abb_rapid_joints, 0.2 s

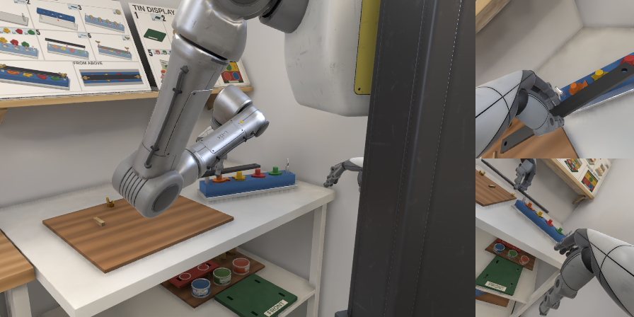R joints -34 13 -29 133 -4 -41 1, 357 -159 62, 31 12 -94, 88 33 34, 104, tips 9 -10 133, 25 112 135, 7 113 135, -11 113 131. L joints 15 24 -44 119 -7 -98 68, 527 172 107, 0 0 -100, -94 -34 0, 21, tips 15 -31 134, 26 -69 135, 8 -69 135, -11 -47 60. Torso joints 903. Base. Camera -485 400 415, 93 -27 -25, -28 -96 2
T_ROB_R: MoveAbsJ [-33.8,12.5,-28.8,133.0,-3.9,-41.0,0.8], vmax, fine, tool0;
T_ROB_R: g_MoveTo 103.7;
T_ROB_R: Set_thumb [8.8,-10.0,133.1];
T_ROB_R: Set_index [24.9,112.3,134.9];
T_ROB_R: Set_middle [6.5,112.7,135.3];
T_ROB_R: Set_ring [-11.4,113.1,131.3];
T_ROB_L: MoveAbsJ [14.8,24.4,-43.8,118.9,-7.2,-98.2,68.3], vmax, fine, tool0;
T_ROB_L: g_MoveTo 21.3;
T_ROB_L: Set_thumb [15.4,-31.4,134.0];
T_ROB_L: Set_index [25.7,-68.8,135.3];
T_ROB_L: Set_middle [8.1,-69.2,134.8];
T_ROB_L: Set_ring [-10.7,-47.1,60.1];
Set_torso [902.7];
Set_base [0.0,0.0,0.0];

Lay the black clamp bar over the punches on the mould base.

T_ROB_R: MoveAbsJ [-33.9,12.6,-28.8,133.1,-3.8,-41.1,0.9], vmax, fine, tool0;
T_ROB_R: Set_index [24.9,112.2,134.9];
T_ROB_R: Set_middle [6.5,112.7,135.4];
T_ROB_R: Set_ring [-11.4,113.0,131.4];
T_ROB_L: MoveAbsJ [20.5,20.5,-45.4,114.2,-5.5,-98.5,66.8], vmax, fine, tool0;
T_ROB_L: g_MoveTo 6.5;
T_ROB_L: Set_thumb [21.1,-73.7,113.3];
T_ROB_L: Set_index [22.6,-46.2,126.6];
T_ROB_L: Set_middle [5.7,-47.5,124.3];
T_ROB_L: Set_ring [-10.7,-47.2,60.1];
